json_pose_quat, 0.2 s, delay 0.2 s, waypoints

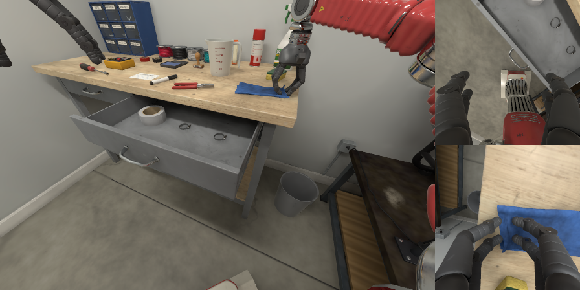R 622 -468 915, 1 0 -100, 49 87 1, 17, tips 18 -17 147, 18 16 146, -18 16 146, -18 -17 147. L 582 146 1072, 0 0 -100, 0 -100 0, 126, tips 18 74 147, 18 -74 147, -18 -74 147, -18 74 147. Camera 187 -30 1130, 70 -27 -66, -36 -93 0
{"right": {"position": [0.622, -0.468, 0.915], "rotation": [0.005, 0.255, 0.967, 0.003], "gripper": 0.017, "thumb": [0.018, -0.017, 0.147], "index": [0.018, 0.016, 0.146], "middle": [-0.018, 0.016, 0.146], "ring": [-0.018, -0.017, 0.147]}, "left": {"position": [0.582, 0.146, 1.072], "rotation": [0.001, 1.000, 0.000, -0.001], "gripper": 0.126, "thumb": [0.018, 0.074, 0.147], "index": [0.018, -0.074, 0.147], "middle": [-0.018, -0.074, 0.147], "ring": [-0.018, 0.074, 0.147]}}

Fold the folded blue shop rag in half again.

{"right": {"position": [0.622, -0.470, 0.910], "rotation": [0.001, 0.255, 0.967, 0.002], "gripper": 0.000, "thumb": [0.018, 0.014, 0.130], "index": [0.018, -0.024, 0.122], "middle": [-0.018, -0.025, 0.122], "ring": [-0.018, 0.024, 0.122]}, "left": {"position": [0.583, 0.145, 1.072]}}
